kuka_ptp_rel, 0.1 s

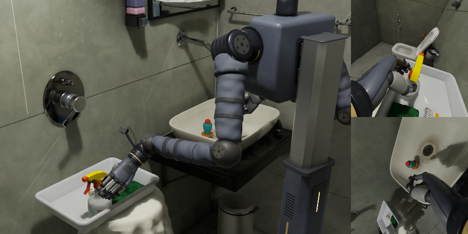R joints -27 12 -10 132 31 -57 93, 365 -61 961, 29 94 -21, 59 -34 -73, 0, tips 33 78 94, 28 107 124, 5 40 64, -10 38 58, -22 37 55. L joints -27 19 22 102 -32 -74 150, 266 619 849, 50 54 -67, 73 -68 0, 43, tips 15 -19 125, 21 -76 126, 4 -77 125, -12 -77 122, -28 -79 109. Torso joints 811. Base. Camera -911 1148 1622, 75 -54 -38, -58 -81 0

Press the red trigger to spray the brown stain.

R: PTP_REL {A1 -0.04, A2 0.02, A3 0.00, A4 -0.10, A5 0.04, A6 0.13, A7 -0.07}
L: PTP_REL {A1 0.26, A2 0.12, A3 -0.05, A4 -0.43, A5 0.01, A6 0.15, A7 0.06}
L: GRIP(42.8)
L: SET_thumb({thumb_x 0.1, thumb_y 1.7, thumb_z 0.1})
L: SET_middle({middle_x 0.0, middle_y 1.4, middle_z 0.0})
